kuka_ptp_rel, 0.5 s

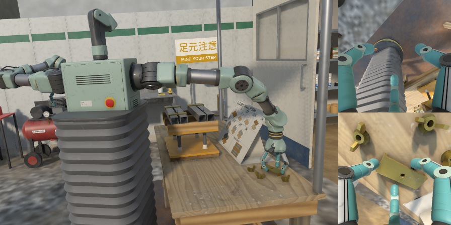R joints 64 86 -128 58 -57 46 80, 183 -744 -9, 0 0 -100, 79 61 0, 66, tips 0 -41 147, 36 21 146, -35 20 147. L joints 105 82 -89 121 -126 128 -2, 350 423 314, 0 0 -100, 100 6 0, 84, tips 0 50 147, 43 -25 147, -43 -25 147. Torso joints 427. Base. Camera -1031 -499 537, 96 20 -21, 19 -98 -7

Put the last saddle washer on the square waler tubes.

R: PTP_REL {A1 -0.39, A2 -0.27, A3 -0.04, A4 -0.41, A5 0.94, A6 0.04, A7 -0.60}
R: GRIP(31.6)
R: SET_thumb({thumb_x 0.0, thumb_y 5.0, thumb_z -0.3})
R: SET_index({index_x -6.3, index_y -3.3, index_z -0.6})
R: SET_middle({middle_x 8.4, middle_y -4.9, middle_z -0.5})
L: GRIP(84.2)
